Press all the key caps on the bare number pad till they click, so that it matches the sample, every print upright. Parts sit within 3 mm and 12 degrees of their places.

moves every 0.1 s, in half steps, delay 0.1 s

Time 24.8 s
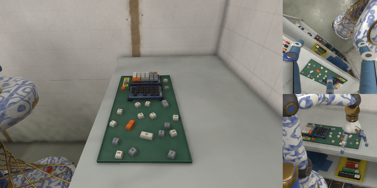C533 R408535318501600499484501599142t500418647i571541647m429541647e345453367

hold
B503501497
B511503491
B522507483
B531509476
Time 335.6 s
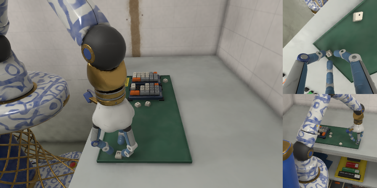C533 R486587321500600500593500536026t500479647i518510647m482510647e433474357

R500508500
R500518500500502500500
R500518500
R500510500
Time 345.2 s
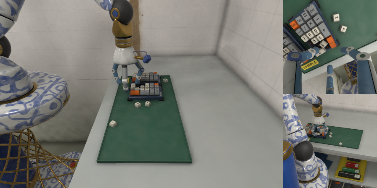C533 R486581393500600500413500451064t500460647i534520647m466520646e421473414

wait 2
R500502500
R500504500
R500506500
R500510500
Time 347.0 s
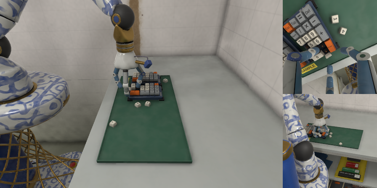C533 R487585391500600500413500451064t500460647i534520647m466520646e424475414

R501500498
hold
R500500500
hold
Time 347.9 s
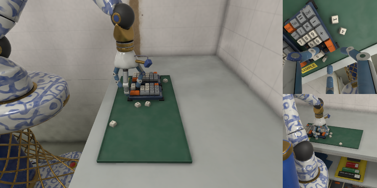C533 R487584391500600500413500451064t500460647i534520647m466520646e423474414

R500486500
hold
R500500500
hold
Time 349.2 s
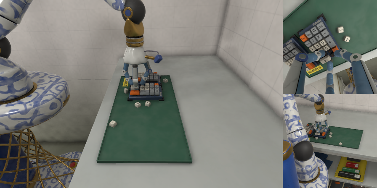C533 R495581392500600500413500451024t500480645i517510645m482510645e428478414

R500498500t500504499i494497498m506497498
Rt500499500i500500501m500501500
Rt500503500i496498499m504498499
Rt500498502i504502502m498501502
hold
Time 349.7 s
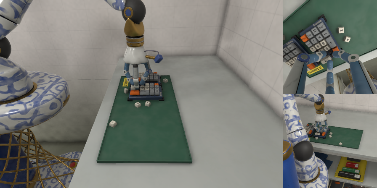C533 R495581392500600500413500451019t500482646i514508646m485509645e428478414

hold
Rt500499500
hold
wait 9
R494500501500508500500t500496500i503502500m496502500
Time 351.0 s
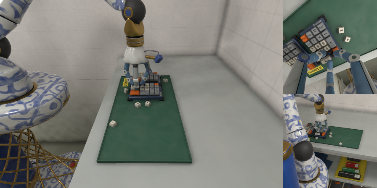C533 R495581392500600500413500451024t500480647i518510647m483510646e428478414

R485500506500520500500
R472498513500538500500t500497500
R463498517500552500500
R461500518500552500500
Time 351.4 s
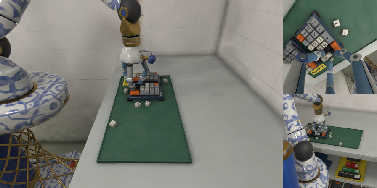C533 R490581395500600500403500476032t500476647i520512647m479512646e423476417

R467502516500546500500
R478504511498532500500
R489506505498516500500
R498506500
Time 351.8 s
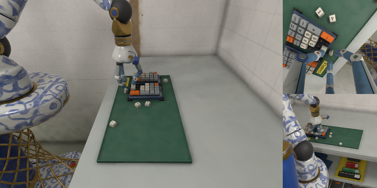C533 R485582397500600500400500501032t500476647i520512647m479512646e419476421

R500506500
hold
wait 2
Rt500505501i503501500m498501500
Rt500510497
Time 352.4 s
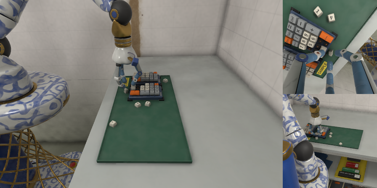C533 R485583397500600500400500501032t500476647i521512647m479512646e419476421

Rt500512494i502501500
Rt500512494
Rt500512493
Rt500511493
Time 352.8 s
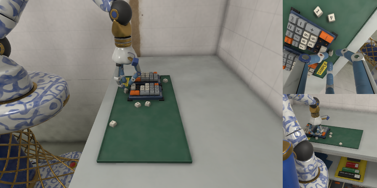C533 R485583397500600500400500501026t500490641i523513647m477513646e419476421

Rt500511492
Rt500510492
Rt500509492
Rt500508493
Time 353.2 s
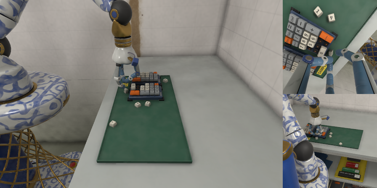C533 R485583397500600500400500501022t500504632i523513647m477513646e419476421

Rt500507494
Rt500508491
Rt500507493
R500498502500490500500t500507493
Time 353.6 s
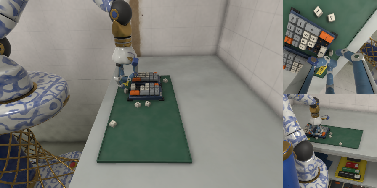C533 R485583397500600500400500501028t500514622i523513647m477513646e419476421

R499496504500476502500t500507493
R499496506500458502500t500507493
R500498508502446500500t500506493
R500500508502454500500t500505494
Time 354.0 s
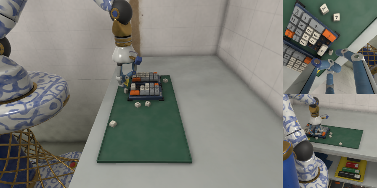C533 R485582398500600500403500477034t500523614i523513647m477513646e419474418

R499500506500470500500t500503495
R501500504500486500500
R500500500500496500500t500501497
Rt500501497
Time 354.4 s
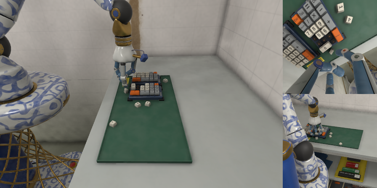C533 R485582399500600500409500459037t500526608i523513647m477513646e419473417

hold
Rt500501497
R500510498
R500520498t500501497
R500526500
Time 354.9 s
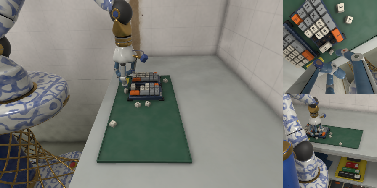C533 R484584399500600500409500459038t500528604i523513647m477513646e420474418

R500524500
R500514500
hold
hold
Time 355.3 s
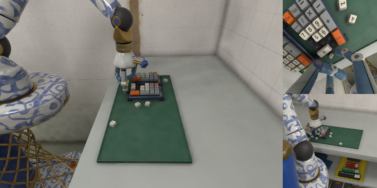C533 R485588399500600500409500459038t500528602i523513647m477513646e422476418

hold
hold
R500502500t500500499
R500506500
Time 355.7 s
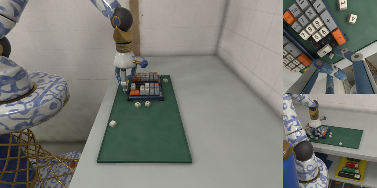C533 R485588399500600500409500459038t500528602i523513647m477513646e422476418

R500508500
R500510498t500500501
R500510498
R500508500
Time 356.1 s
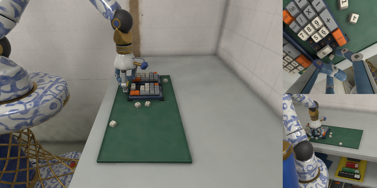C533 R485590399500600500409500459038t500528602i523513647m477513646e423477418

R500506500
R500504500t500500499
hold
hold
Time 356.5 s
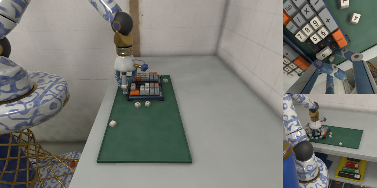C533 R485591399500600500409500459038t500528601i523513647m477513646e424477419

Rt500500501
Ri498499500m502499500
hold
hold
Rt500500499i498499500m502499500
